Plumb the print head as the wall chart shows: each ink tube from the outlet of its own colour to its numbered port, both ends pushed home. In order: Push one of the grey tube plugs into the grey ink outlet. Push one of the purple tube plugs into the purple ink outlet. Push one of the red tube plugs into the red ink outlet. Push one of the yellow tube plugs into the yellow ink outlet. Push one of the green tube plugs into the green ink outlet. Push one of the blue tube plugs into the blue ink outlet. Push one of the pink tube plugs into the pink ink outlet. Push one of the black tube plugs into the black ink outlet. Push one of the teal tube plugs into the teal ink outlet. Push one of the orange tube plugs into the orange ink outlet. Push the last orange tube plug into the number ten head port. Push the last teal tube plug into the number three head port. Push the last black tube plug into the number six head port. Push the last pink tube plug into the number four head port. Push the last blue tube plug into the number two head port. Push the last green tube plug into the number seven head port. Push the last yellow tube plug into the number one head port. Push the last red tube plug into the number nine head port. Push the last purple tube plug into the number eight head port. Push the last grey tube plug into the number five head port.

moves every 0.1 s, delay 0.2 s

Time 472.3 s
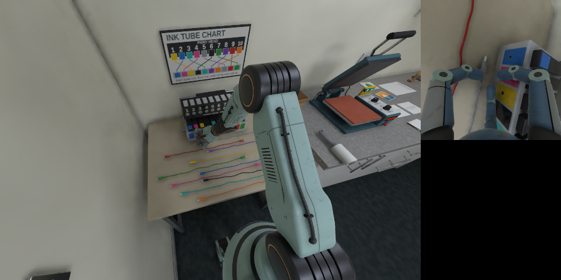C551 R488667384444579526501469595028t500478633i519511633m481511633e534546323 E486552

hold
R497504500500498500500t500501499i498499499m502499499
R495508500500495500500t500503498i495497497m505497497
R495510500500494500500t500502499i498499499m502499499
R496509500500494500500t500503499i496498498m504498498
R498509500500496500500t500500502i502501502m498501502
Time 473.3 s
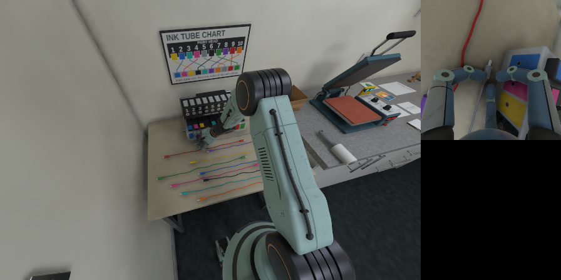C551 R486673384442579520491469595023t500480633i517510632m483510632e533551327 E486552

hold
Rt500498501
Rm498500501
Rt500504502i495498500m503497501
Rt500504501
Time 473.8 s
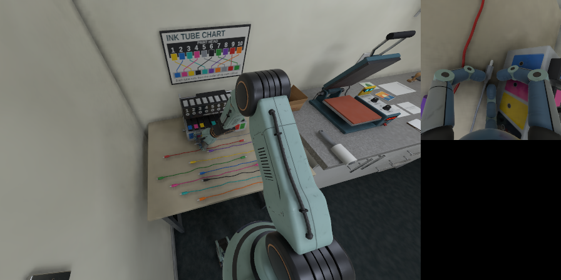C551 R486674384442579520491470595023t500481632i518510633m484511632e533552327 E486552

Rt500504501i495498500m503496500
Rt500504500i495497500m504496500
Rt500504500i496497500m504496500
R499503501t500504500i496497500
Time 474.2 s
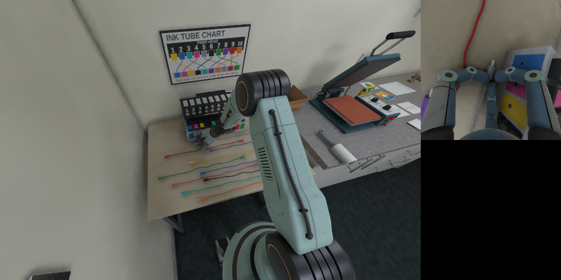C551 R486674384442579520491470595013t500486632i512508633m488509633e533552327 E486552

Rt500499501i495497500m504496500
Rt500502499i496498498m503497498
Rt500504498i494496496m505496496
hold
